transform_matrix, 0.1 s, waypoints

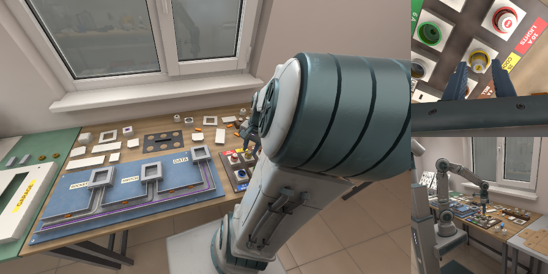R 330 -177 73, 0 0 -100, 85 52 0, 31. Base. Camera 1 125 549, 68 -22 -70, -31 -95 0
matrix: -0.520 0.854 -0.002 0.330 0.854 0.520 0.004 -0.177 0.005 0.001 -1.000 0.073; gripper: 0.031
base: 0.000 0.000 0.000

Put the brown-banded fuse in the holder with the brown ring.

matrix: -0.520 0.854 -0.004 0.357 0.854 0.520 -0.004 -0.187 -0.001 -0.005 -1.000 0.085
